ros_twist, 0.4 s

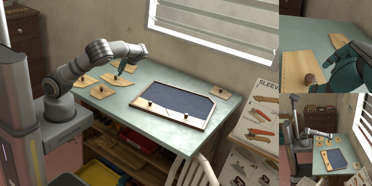R 442 -22 920, -28 31 -91, 73 68 1, 24, tips 13 14 105, 12 64 105, 6 36 62. Base. Camera -567 -847 1588, 71 48 -52, 60 -80 8

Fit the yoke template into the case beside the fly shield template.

twist: {linear: {x: -0.016, y: 0.023, z: -0.054}, angular: {x: 0.01, y: 0.03, z: 0.00}}
gripper: {position: 0.015}
thumb: {thumb_x: 0.000, thumb_y: 0.012, thumb_z: 0.000}
index: {index_x: 0.000, index_y: -0.015, index_z: 0.000}
middle: {middle_x: 0.000, middle_y: 0.000, middle_z: 0.000}
cmd_vel: {linear: {x: 0.000, y: 0.000}, angular: {z: 0.000}}
